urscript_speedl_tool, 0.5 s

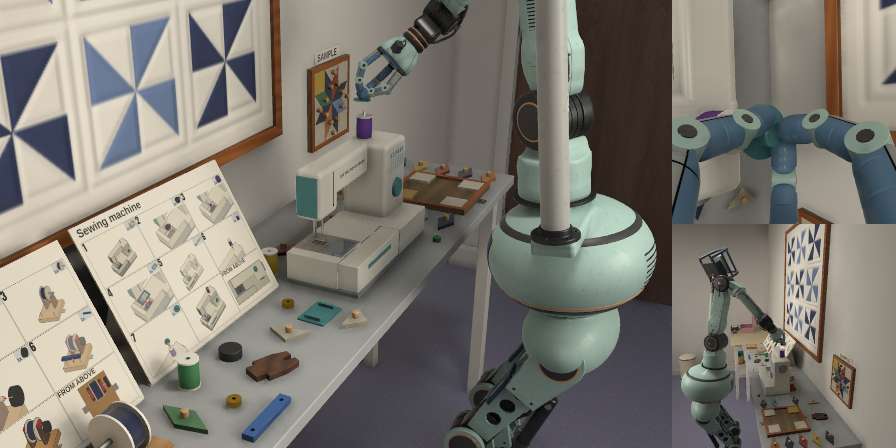R 60 453 1835, -73 66 -18, -52 -37 77, 9, tips 0 -16 146, 4 2 141, -14 8 147. Base. Camera 817, 0 39 92, 100 0 0

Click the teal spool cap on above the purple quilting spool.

speedl(in_tool([-0.045, -0.053, -0.063, -0.17, -0.13, 0.20]), a=5)
rq_move(255)
set_thumb([0.000, 0.000, 0.000])
set_index([0.000, 0.000, 0.000])
set_middle([0.000, 0.000, 0.000])
set_base([0.000, 0.000, 0.000])
